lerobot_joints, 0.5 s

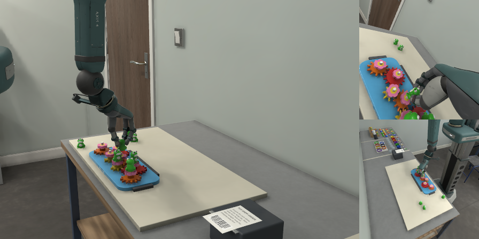R joints -29 58 125 -41 0, 437 223 103, 1 0 -100, 88 48 1, 14, tips 15 30 124, 24 59 125, 6 59 125. Torso joints 857. Base. Camera 212 -945 503, 32 91 -27, 94 -34 0
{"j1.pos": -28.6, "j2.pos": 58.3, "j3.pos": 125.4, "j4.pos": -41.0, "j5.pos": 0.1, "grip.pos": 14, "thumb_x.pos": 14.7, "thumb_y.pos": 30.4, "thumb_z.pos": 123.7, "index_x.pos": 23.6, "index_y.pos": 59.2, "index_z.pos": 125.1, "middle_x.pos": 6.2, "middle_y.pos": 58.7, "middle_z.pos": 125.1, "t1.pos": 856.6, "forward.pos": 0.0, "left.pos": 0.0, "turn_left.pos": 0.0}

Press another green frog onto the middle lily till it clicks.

{"j1.pos": -28.7, "j2.pos": 58.3, "j3.pos": 125.8, "j4.pos": -41.2, "j5.pos": 0.2, "grip.pos": 0, "thumb_x.pos": 14.7, "thumb_y.pos": 36.4, "thumb_z.pos": 122.7, "index_x.pos": 23.5, "index_y.pos": 55.3, "index_z.pos": 124.1, "middle_x.pos": 6.5, "middle_y.pos": 54.9, "middle_z.pos": 124.1, "t1.pos": 856.6, "forward.pos": 0.0, "left.pos": 0.0, "turn_left.pos": 0.0}
